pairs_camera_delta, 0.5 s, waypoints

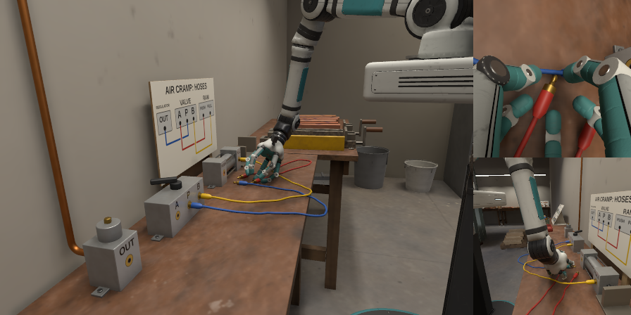R 72 65 1079, -50 81 -30, -50 1 87, 44, tips 0 -31 147, 30 -10 147, 19 25 146, -16 24 146, -27 -11 146. Base. Camera 380, -4 -96 -27

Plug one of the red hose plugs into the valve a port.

position x=+0 y=+7 z=+1 rotation rx=-0.1 ry=+0.0 rz=+0.0 grip=-27 thumb thumb_x=+0 thumb_y=+16 thumb_z=-5 index index_x=-20 index_y=+6 index_z=-7 middle middle_x=-11 middle_y=-16 middle_z=-6 ring ring_x=+10 ring_y=-16 ring_z=-6 little little_x=+17 little_y=+7 little_z=-6 | base forward=+0 left=+0 turn_left=+0.0
